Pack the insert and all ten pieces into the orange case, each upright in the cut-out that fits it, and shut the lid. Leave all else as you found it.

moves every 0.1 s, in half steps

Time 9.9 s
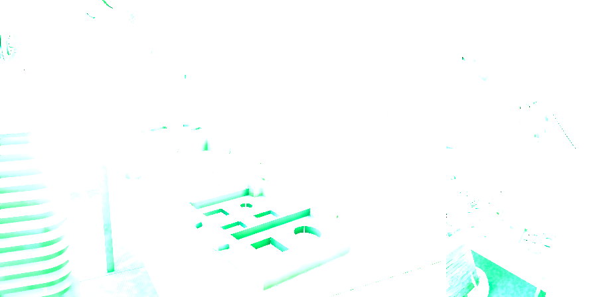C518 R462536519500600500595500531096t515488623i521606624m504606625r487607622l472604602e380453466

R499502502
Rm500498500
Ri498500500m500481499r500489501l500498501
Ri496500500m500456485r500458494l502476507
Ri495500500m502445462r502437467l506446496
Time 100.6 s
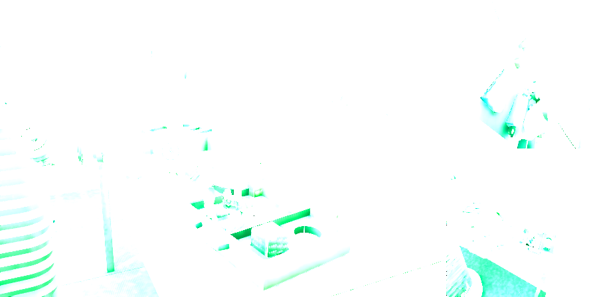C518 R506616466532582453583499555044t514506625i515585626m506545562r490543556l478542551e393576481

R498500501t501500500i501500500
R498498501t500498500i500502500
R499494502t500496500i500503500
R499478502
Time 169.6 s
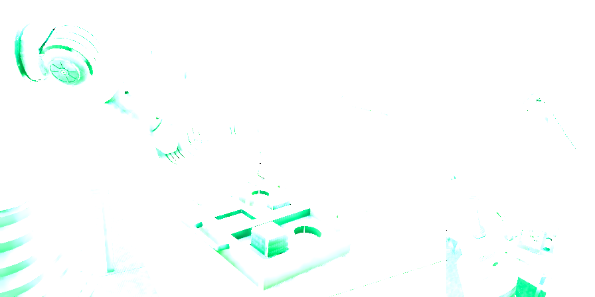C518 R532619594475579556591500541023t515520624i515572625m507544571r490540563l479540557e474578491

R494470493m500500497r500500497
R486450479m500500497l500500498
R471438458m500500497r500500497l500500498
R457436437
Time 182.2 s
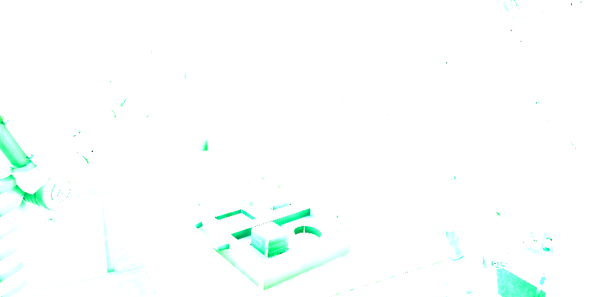C518 R429603550520584551407500536050t515502624i515591626m506544574r490540566l478539560e402594461

hold
hold
hold
hold
R500526508
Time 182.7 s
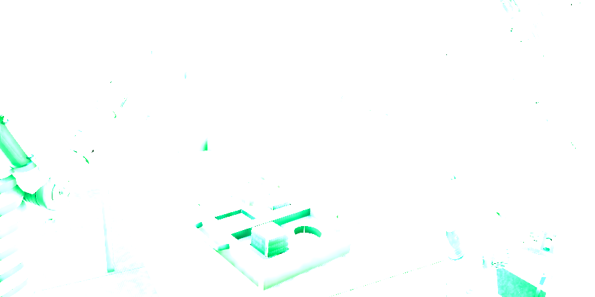C518 R429603550520583552407500536050t515502624i515591626m506544574r490540566l478539560e402594461

R504552515
R505564517499498498500
R504556515
R503544512
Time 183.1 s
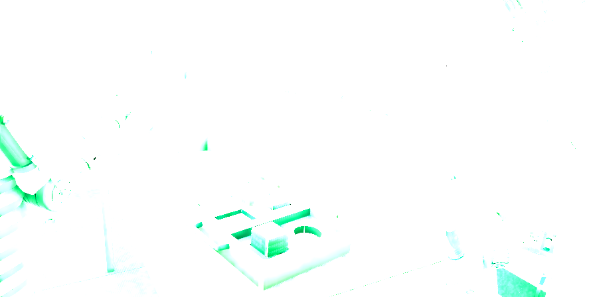C518 R430614553520584551406500535050t515502624i515591626m506544574r490540566l478539560e403594460

R503534510
R500520506
R499508502
hold
hold
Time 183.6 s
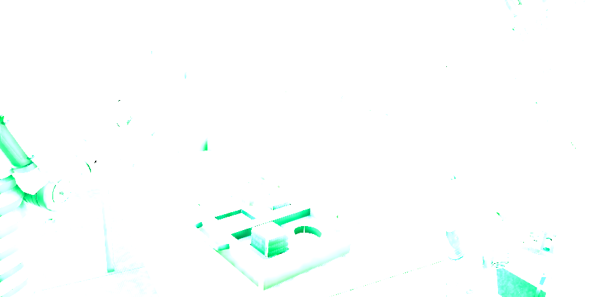C518 R431618554520583552406500535050t515502624i515591626m506544574r490540566l478539560e403594460

hold
Rt500507500i500496499
Rt500513500i500490499
Rt500513500i500489500
Rt500511500i500488500
Rt500502500i500495500r500500499l501500499
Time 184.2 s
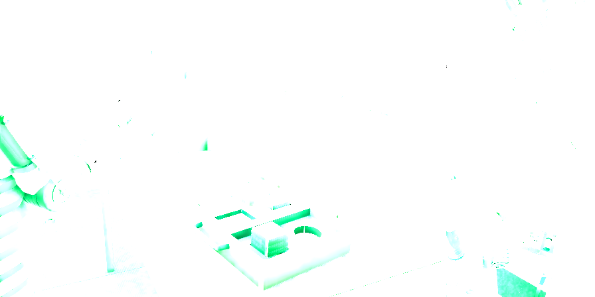C518 R431618554520583552406500535034t515513624i515581625m506544574r490540566l478539560e403594460

Rt501508499i501490499m500500497r500500497l501500497
Rt501515498i501484498
Rt501516498m500500497r500500497l501500497
R498498501t501519497i502482497m500500497r500500497l501500497
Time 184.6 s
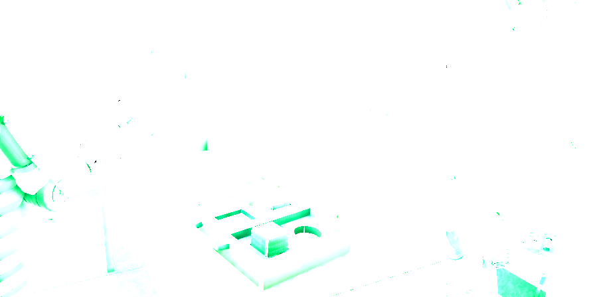C518 R431618554520583552406500535033t515514624i515580625m506544571r490540563l479539556e403594460

R498476501500504500500m500500497
R498450501500508500500m500500497r500500497l500500498
R498420499502518499500m500500497r500500497l500500498
R503402495500526500500
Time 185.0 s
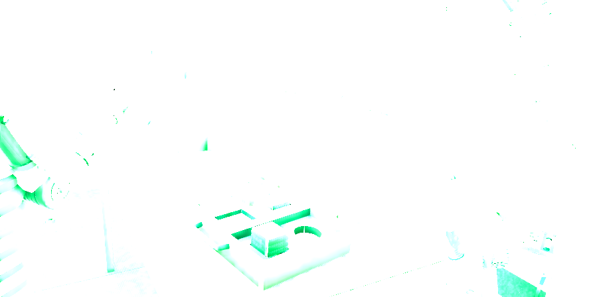C518 R431606554524583550410500543033t515514624i516580625m506544567r490540559l479539554e401593462

R515394485500534500500m500500497r500501497l500501498
R528400473500538500500
R548416455500540500500m500500497
R561434445500540500500
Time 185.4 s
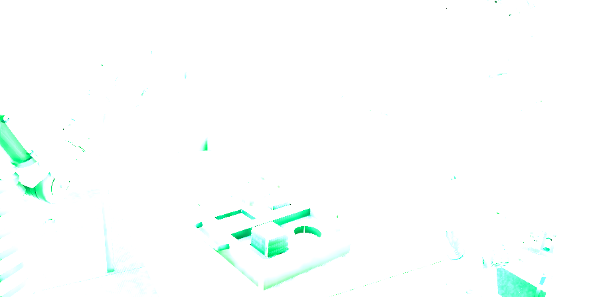C518 R438587547536583542424500565033t515514624i516580625m507544564r490541557l479540552e400592465

R573460436499540498500m500501498r499501499l500501499
R578480430499540498500
R581492427500540500500
R583498426500540500500r500502499l500501500
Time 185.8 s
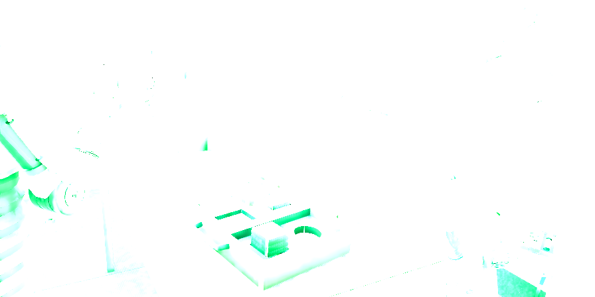C518 R453583535545583532442500582033t515514624i516580625m506545562r490542556l478541551e412595456

R584500428500540500500
R582502429500540500500
R582502429499540498500
R582502429499540498500
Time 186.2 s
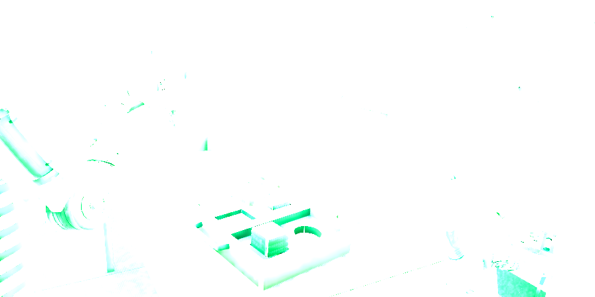C518 R472583518553583517470500595033t515514624i516580625m506545562r490543556l478542551e428595438

R582504429500540500500
R584508428500540500500
R584510428500538500500
R584510428499540498500
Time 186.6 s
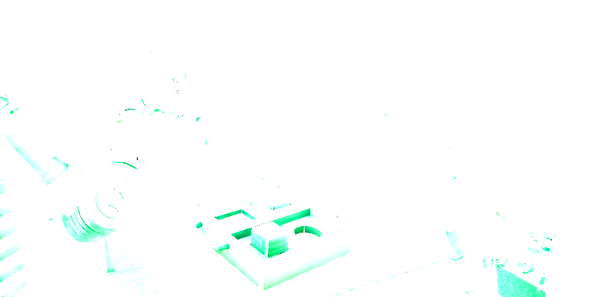C518 R488584505555583504494500600033t515514624i516580625m506545562r490543556l478542551e444586416

R582512429500540500500
R582514431500540500500
R582516431500540500500
R584518430499540498500
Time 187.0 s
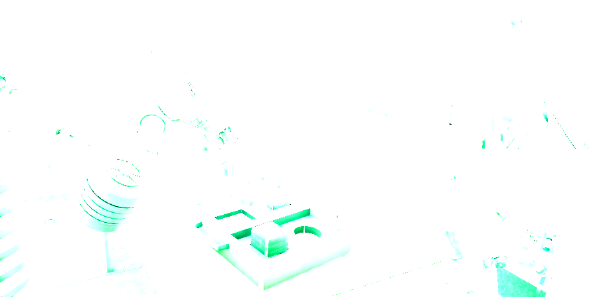C518 R507587488553584486525500597033t515514624i516579625m506545562r490543556l478542551e457568397

R584518430499540498500
R584520430500540500500
R582520431500540500500
R584520430500540500500
